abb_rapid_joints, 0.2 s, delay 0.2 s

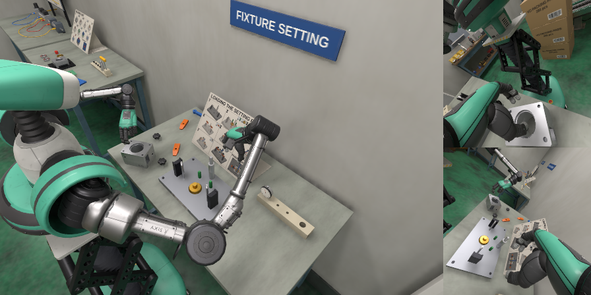R joints 55 53 -28 91 101 -95 -49, 470 -257 340, 1 7 -100, 18 98 7, 49, tips 15 15 124, 23 78 126, 6 79 125, -10 40 66, -21 39 59. L joints 29 68 -36 105 107 -100 -98, 312 296 158, -6 2 -100, 63 78 -2, 49, tips 15 -16 124, 24 -81 125, 6 -80 125, -10 -40 65, -21 -39 59. Torso joints 389. Base. Camera 8 -691 963, 50 53 -68, 73 -68 0
T_ROB_R: MoveAbsJ [55.0,53.4,-28.4,90.7,101.4,-95.0,-49.2], vmax, fine, tool0;
T_ROB_R: g_MoveTo 48.6;
T_ROB_R: Set_thumb [15.0,14.8,124.5];
T_ROB_R: Set_index [23.4,78.3,125.7];
T_ROB_R: Set_middle [6.1,78.5,125.2];
T_ROB_R: Set_ring [-9.8,40.0,65.6];
T_ROB_R: Set_little [-21.4,39.3,59.0];
T_ROB_L: MoveAbsJ [29.1,68.0,-36.0,104.6,106.8,-99.9,-98.2], vmax, fine, tool0;
T_ROB_L: g_MoveTo 49.4;
T_ROB_L: Set_thumb [14.9,-16.4,124.1];
T_ROB_L: Set_index [23.7,-81.1,125.2];
T_ROB_L: Set_middle [6.3,-80.4,125.0];
T_ROB_L: Set_ring [-9.7,-40.0,65.2];
T_ROB_L: Set_little [-21.2,-39.0,59.1];
Set_torso [388.7];
Set_base [0.0,0.0,0.0];

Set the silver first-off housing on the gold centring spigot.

T_ROB_R: MoveAbsJ [48.8,48.1,-31.2,100.1,99.2,-88.0,-45.7], vmax, fine, tool0;
T_ROB_R: g_MoveTo 50.9;
T_ROB_R: Set_thumb [15.0,14.2,124.4];
T_ROB_R: Set_index [23.5,79.5,125.7];
T_ROB_R: Set_middle [6.1,79.5,125.6];
T_ROB_R: Set_ring [-9.8,40.5,66.5];
T_ROB_R: Set_little [-21.3,38.4,59.4];
T_ROB_L: MoveAbsJ [23.6,70.2,-33.3,97.3,115.7,-93.8,-95.5], vmax, fine, tool0;
T_ROB_L: g_MoveTo 55.1;
T_ROB_L: Set_thumb [14.9,-12.1,124.2];
T_ROB_L: Set_index [23.7,-81.9,125.4];
T_ROB_L: Set_middle [6.3,-82.0,125.2];
T_ROB_L: Set_ring [-9.7,-40.1,65.7];
T_ROB_L: Set_little [-20.8,-38.9,58.9];
Set_base [0.0,0.2,0.0];
